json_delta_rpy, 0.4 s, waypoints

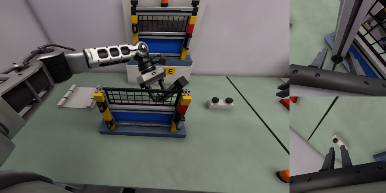R 488 -341 243, 40 0 -92, -87 32 -38, 17. L 454 38 143, -39 -55 -74, -82 57 1, 54. Base. Head 15 45. Camera 119 21 480, 68 18 -71, 26 -97 0

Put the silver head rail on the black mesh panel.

{"right": {"position": {"x": -0.1, "y": 0.1, "z": 0.0}}, "left": {"position": {"x": 0.2, "y": -0.6, "z": -1.1}, "rotation": {"roll": 0.0, "pitch": 0.0, "yaw": 0.1}, "grip": 0.13}, "base": {"forward": -0.2, "left": -0.1, "turn_left": 0.0}}
